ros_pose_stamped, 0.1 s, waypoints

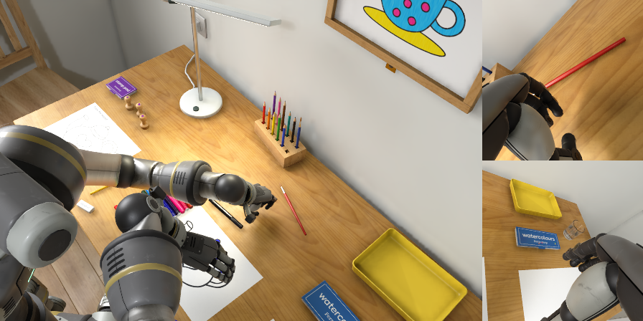R 490 88 293, 0 0 -100, 100 0 0, 81, tips 13 -10 103, 18 89 104, 3 90 105, -11 90 102, -24 88 86. L 585 393 23, 0 0 -100, -74 -67 1, 13, tips 14 -21 91, 14 -57 92, 5 -37 62, -8 -34 56, -18 -33 50. Camera 604 -292 1089, -7 63 -77, 99 12 0
right_pose: {position: {x: 0.4902, y: 0.0879, z: 0.2931}, orientation: {x: -0.707, y: -0.707, z: 0.000, w: 0.000}}
right_gripper: {position: 0.0806}
right_thumb: {thumb_x: 0.0125, thumb_y: -0.0103, thumb_z: 0.1033}
right_index: {index_x: 0.0178, index_y: 0.0890, index_z: 0.1043}
right_middle: {middle_x: 0.0033, middle_y: 0.0896, middle_z: 0.1053}
right_ring: {ring_x: -0.0106, ring_y: 0.0899, ring_z: 0.1022}
right_little: {little_x: -0.0237, little_y: 0.0878, little_z: 0.0858}
left_pose: {position: {x: 0.5850, y: 0.3928, z: 0.0226}, orientation: {x: 0.915, y: -0.404, z: -0.001, w: 0.003}}
left_gripper: {position: 0.0130}
left_thumb: {thumb_x: 0.0140, thumb_y: -0.0213, thumb_z: 0.0908}
left_index: {index_x: 0.0141, index_y: -0.0573, index_z: 0.0918}
left_middle: {middle_x: 0.0048, middle_y: -0.0366, middle_z: 0.0624}
left_ring: {ring_x: -0.0083, ring_y: -0.0336, ring_z: 0.0560}
left_little: {little_x: -0.0181, little_y: -0.0332, little_z: 0.0501}

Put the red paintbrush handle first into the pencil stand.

right_pose: {position: {x: 0.4904, y: 0.0878, z: 0.2931}, orientation: {x: -0.707, y: -0.707, z: 0.000, w: 0.000}}
left_pose: {position: {x: 0.6131, y: 0.4122, z: 0.0246}, orientation: {x: 0.894, y: -0.448, z: 0.003, w: 0.001}}
left_gripper: {position: 0.0132}
left_thumb: {thumb_x: 0.0140, thumb_y: -0.0204, thumb_z: 0.0909}
left_index: {index_x: 0.0143, index_y: -0.0564, index_z: 0.0917}
left_middle: {middle_x: 0.0048, middle_y: -0.0367, middle_z: 0.0630}
left_ring: {ring_x: -0.0083, ring_y: -0.0328, ring_z: 0.0556}
left_little: {little_x: -0.0180, little_y: -0.0333, little_z: 0.0501}
